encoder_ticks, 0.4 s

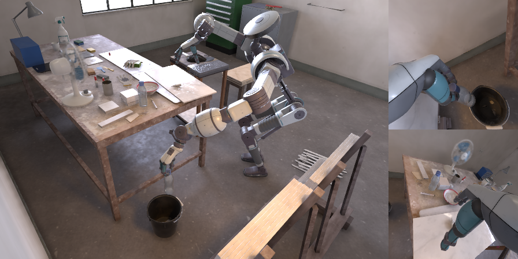R joints 146 21 -81 112 -105 98 -91, 655 112 1051, -1 0 -100, 100 0 -1, 119, tips 21 -14 152, 30 130 154, 6 130 155. L joints -32 107 36 86 53 -47 92, 721 737 618, 1 0 -100, -58 -81 0, 22, tips 20 -34 153, 30 -77 155, 6 -76 154. Torso joints 246. Camera 555 1843 1731, 2 -81 -59, -100 -4 4
3713,2282,1127,3325,854,3169,1015,119,21,-14,152,30,130,154,6,130,155,1687,3260,2454,3027,2649,1518,3092,22,20,-34,153,30,-77,155,6,-76,154,246

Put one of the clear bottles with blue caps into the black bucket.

3708,2277,1155,3343,837,3200,1024,119,21,-14,152,30,130,154,6,130,155,1739,3256,2412,3041,2637,1528,3113,7,21,-46,150,29,-67,152,6,-72,153,206
